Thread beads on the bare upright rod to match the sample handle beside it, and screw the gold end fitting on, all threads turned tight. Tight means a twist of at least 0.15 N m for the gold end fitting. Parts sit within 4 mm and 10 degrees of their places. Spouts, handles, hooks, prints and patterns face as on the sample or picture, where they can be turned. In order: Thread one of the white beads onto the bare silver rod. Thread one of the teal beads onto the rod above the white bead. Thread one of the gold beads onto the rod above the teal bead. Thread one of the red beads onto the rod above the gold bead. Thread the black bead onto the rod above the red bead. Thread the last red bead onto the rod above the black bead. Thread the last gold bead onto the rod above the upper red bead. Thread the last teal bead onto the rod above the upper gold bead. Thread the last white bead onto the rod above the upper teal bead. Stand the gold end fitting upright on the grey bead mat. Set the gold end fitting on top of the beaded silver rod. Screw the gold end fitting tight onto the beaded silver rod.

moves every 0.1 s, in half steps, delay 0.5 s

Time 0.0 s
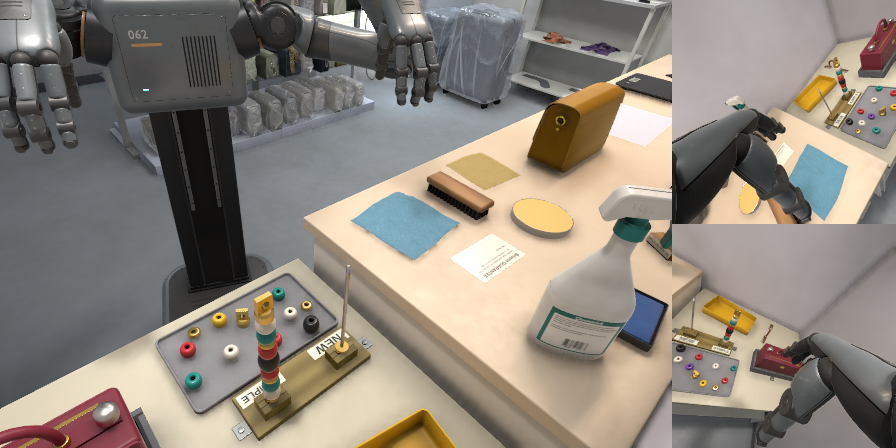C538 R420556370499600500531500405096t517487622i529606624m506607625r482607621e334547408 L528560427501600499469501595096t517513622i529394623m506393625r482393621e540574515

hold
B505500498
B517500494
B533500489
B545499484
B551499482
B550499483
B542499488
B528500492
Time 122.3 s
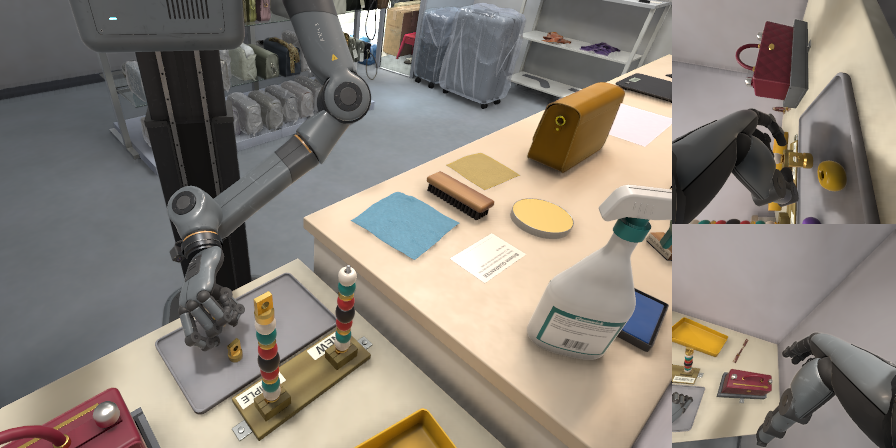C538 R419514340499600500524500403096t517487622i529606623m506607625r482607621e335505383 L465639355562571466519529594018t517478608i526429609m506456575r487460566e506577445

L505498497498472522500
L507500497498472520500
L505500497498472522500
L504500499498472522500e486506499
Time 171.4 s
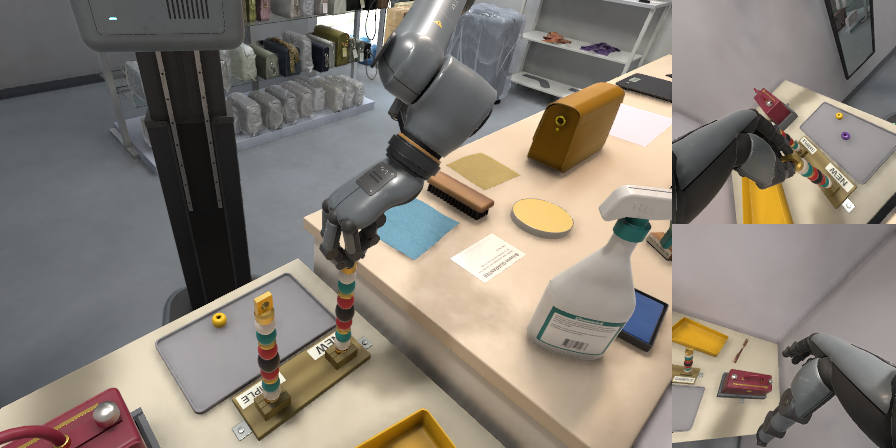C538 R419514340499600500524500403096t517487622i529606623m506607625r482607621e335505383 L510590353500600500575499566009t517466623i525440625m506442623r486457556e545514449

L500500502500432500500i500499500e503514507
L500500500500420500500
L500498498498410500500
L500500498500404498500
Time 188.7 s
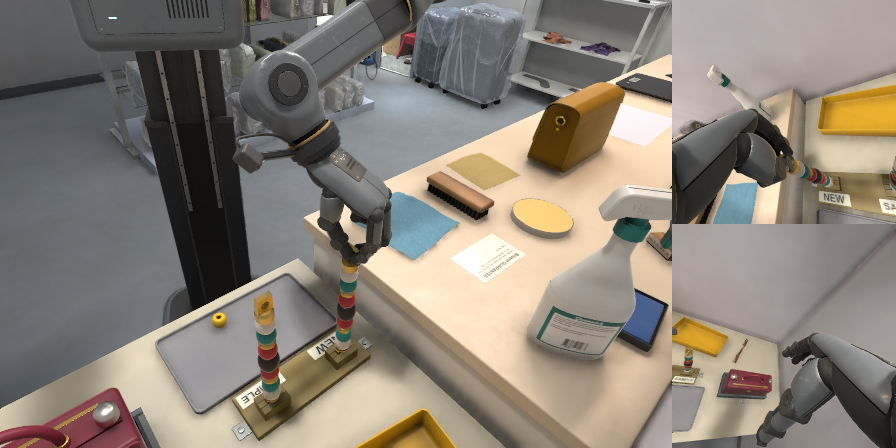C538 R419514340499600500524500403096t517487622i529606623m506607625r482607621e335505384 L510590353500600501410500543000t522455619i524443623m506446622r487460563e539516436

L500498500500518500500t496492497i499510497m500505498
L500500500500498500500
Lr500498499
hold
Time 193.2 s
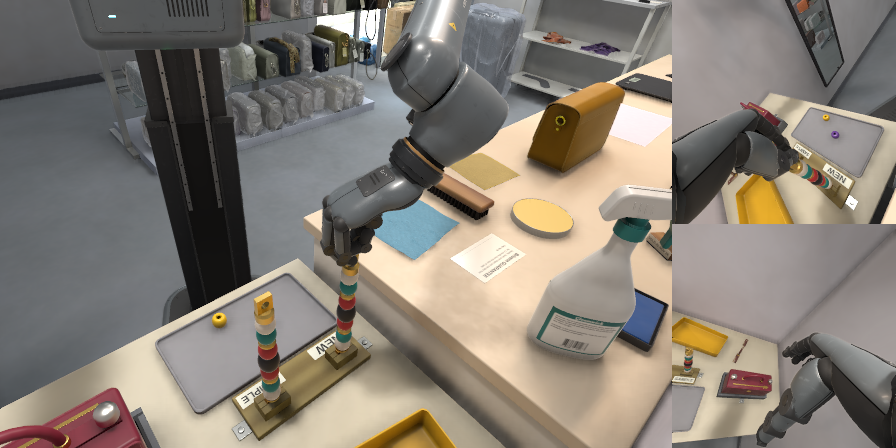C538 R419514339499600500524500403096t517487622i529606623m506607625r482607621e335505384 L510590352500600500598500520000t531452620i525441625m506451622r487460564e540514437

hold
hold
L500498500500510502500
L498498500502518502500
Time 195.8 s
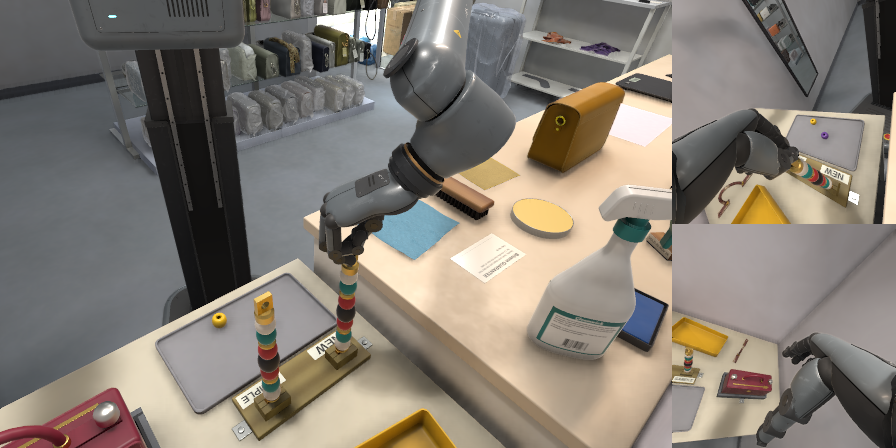C538 R419514340499600500524500403096t517487622i529606623m506607625r482607621e335505384 L510590353500600500600500503000t533450619i525441625m506452621r487460565e538517433

L504502501500442500500t494516499
L502500500500454500500t499505500
L500500500500464500500t501499500
L498498500500474500500e502480511
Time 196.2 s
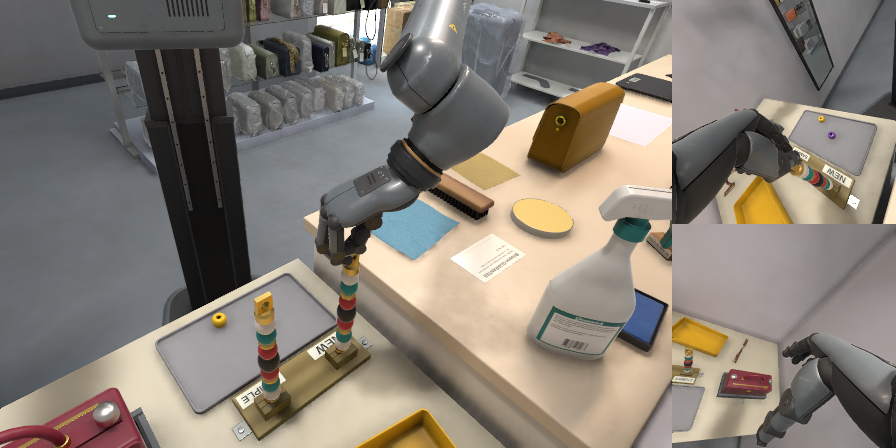C538 R419514340500600500524500403096t517487622i529606623m506607625r482607621e335505384 L509590353500600501594500535031t520476624i526428625m506429625r487460566e542512440

L498498502500484500500
L500492500498490500500
L502482502500490500500
L501462504500486500500
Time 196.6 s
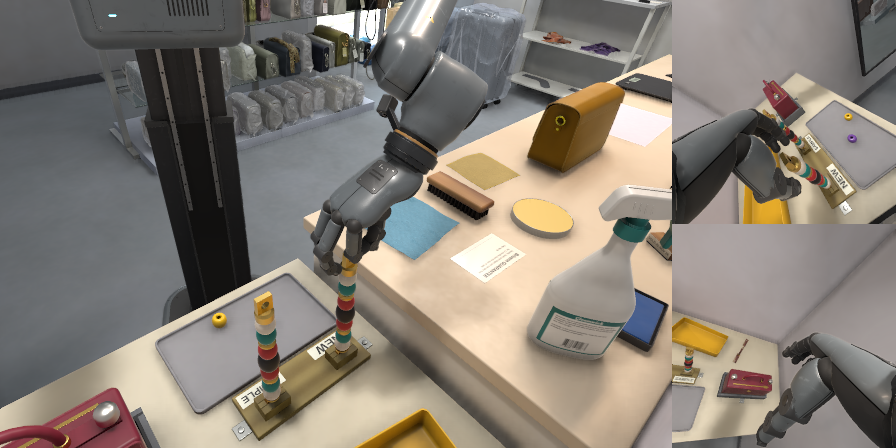C538 R419514340499600500524500403096t517487622i529606623m506607625r482607621e335505384 L510590353500600501575500566050t516488624i526421624m506421625r487460567e544508447

L498446510500480500500
L494444533500474498500
L489452561500468498500
L484460576500466500500
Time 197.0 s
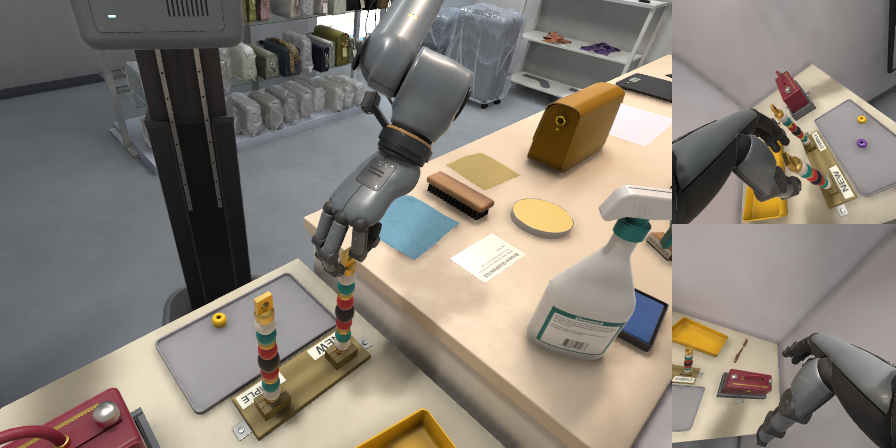C538 R419514340499600500524500403096t517487622i529606623m506607625r482607621e335505384 L510588353500600500568500574048t516486623i526421624m506421625r487460567e545505449

L481464580500466502500
L484470574500468502500
L486474565502470500500
L490482545502478500500
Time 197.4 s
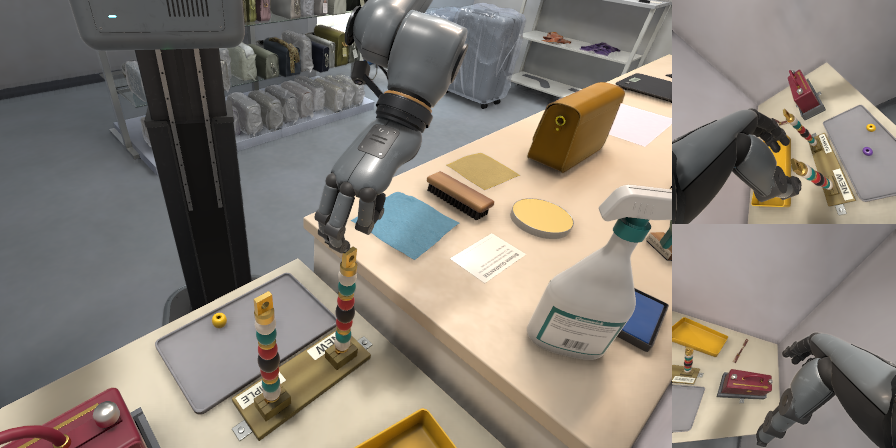C538 R419514339499600500524500403096t517487622i529606623m506607625r482607621e335505384 L509577360501600500552500585048t516486623i526421624m506421625r487460567e546498460

L493490525502488500500
L496496511
hold
L500500500500500500500
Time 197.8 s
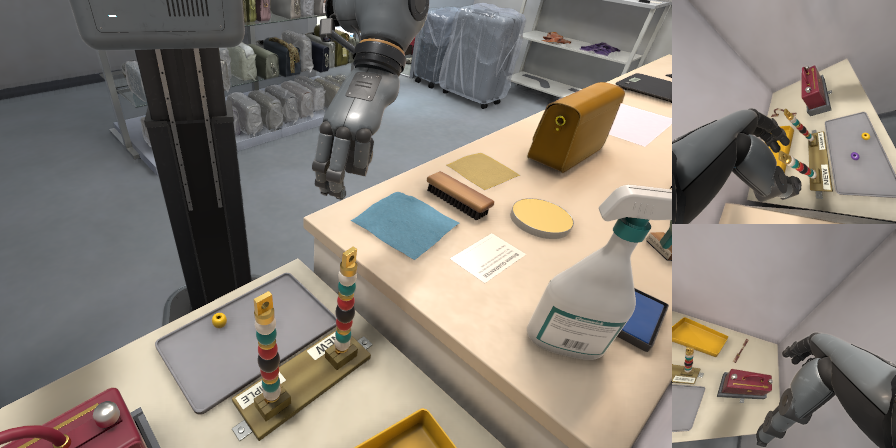C538 R419514340499600500524500403096t517487622i529606623m506607625r482607621e335505384 L506571375500600499533501594048t516486623i526421624m506421625r487460567e546494478

hold
L500500500
hold
hold
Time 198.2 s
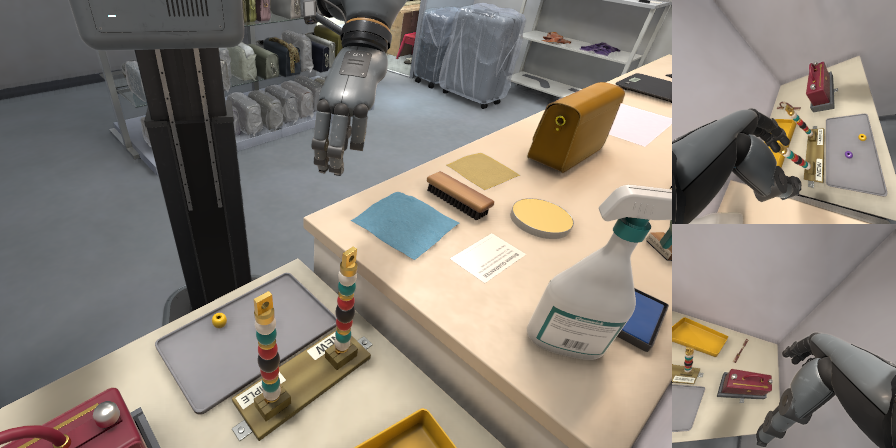C538 R419514340499600500524500403096t517487622i529606623m506607625r482607621e335505384 L504569380500600500525500597048t516486623i526421624m506421625r487460567e546494482

hold
L502502498
hold
hold
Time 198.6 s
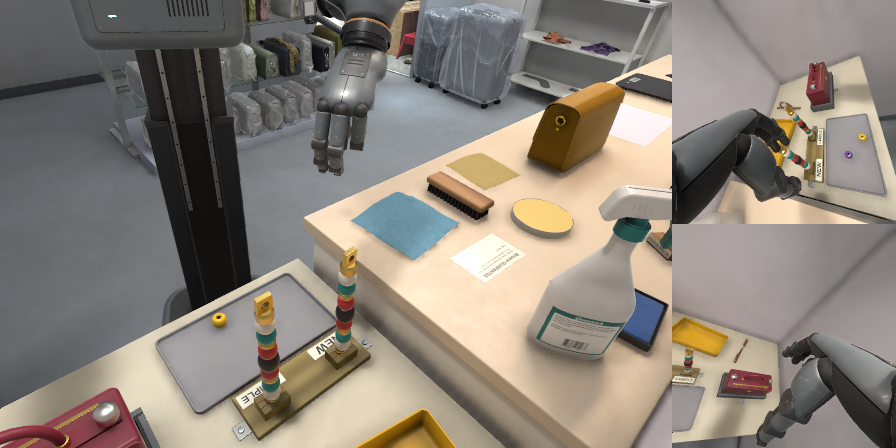C538 R419514340499600500524500403096t517487622i529606623m506607625r482607621e335505384 L504569380500600500525500597048t516486623i526421624m506421625r487460567e546494482

hold
hold
hold
hold
hold
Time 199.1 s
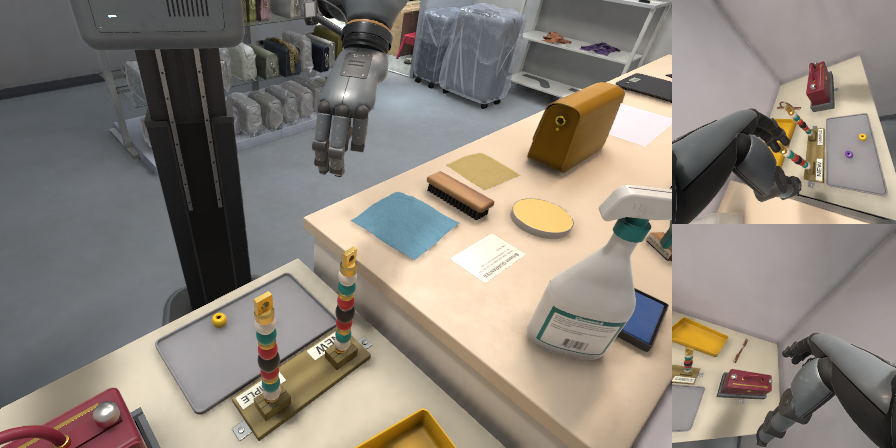C538 R419514340499600500524500403096t517487622i529606623m506607625r482607621e335505384 L504569380500600500525500597048t516486623i526421624m506421625r487460567e546494482

hold
hold
hold
hold
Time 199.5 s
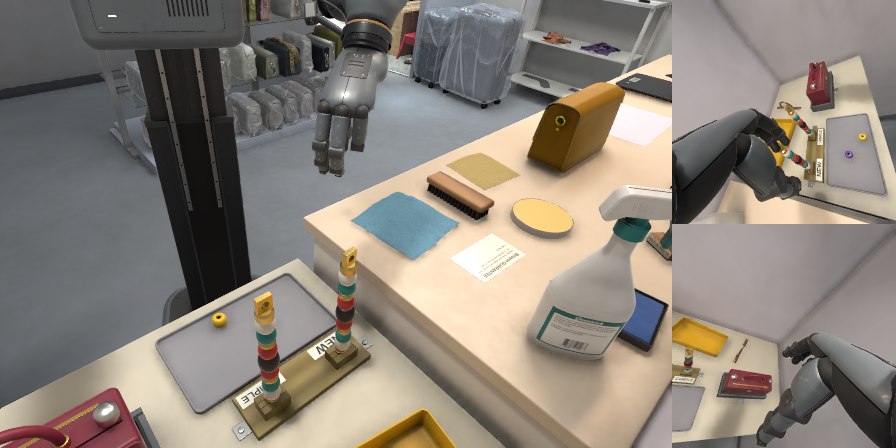C538 R419514340499600500524500403096t517487622i529606623m506607625r482607621e335505384 L504569380500600500525500597048t516486623i526421624m506421625r487460567e546494482

hold
hold
hold
hold
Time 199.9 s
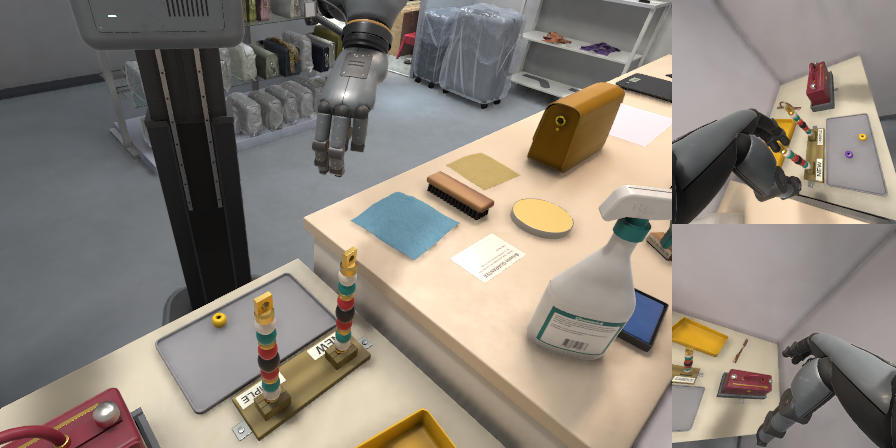C538 R419514340499600500524500403096t517487622i529606623m506607625r482607621e335505384 L504569380500600500525500597048t516486623i526421624m506421625r487460567e546494482

done
